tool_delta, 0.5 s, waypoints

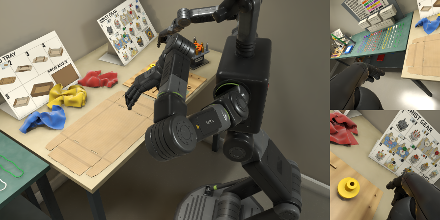R -21 920 1644, 1 100 1, -83 0 55, 64, tips 15 -7 124, 15 100 125, 6 43 74, -10 41 65, -21 39 58. L -77 682 870, 0 100 -1, 100 0 7, 96, tips 15 12 123, 21 -106 124, 4 -106 125, -13 -107 122, -28 -104 102. Base. Camera 1069, -2 64 77, 100 3 0

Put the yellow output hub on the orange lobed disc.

R576547554500501499499t500500500i500499500m500500500r500500501l500500502 L500499500 B500500500
